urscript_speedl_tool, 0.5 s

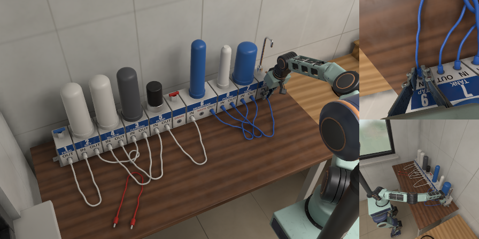R 411 1243 1301, -12 96 27, -91 0 -41, 14. Base. Camera 1298, -1 74 68, 100 1 0

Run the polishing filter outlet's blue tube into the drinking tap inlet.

speedl(in_tool([-0.026, 0.000, 0.001, 0.00, -0.04, 0.00]), a=5)
rq_move(255)
set_base([0.000, 0.000, 0.000])
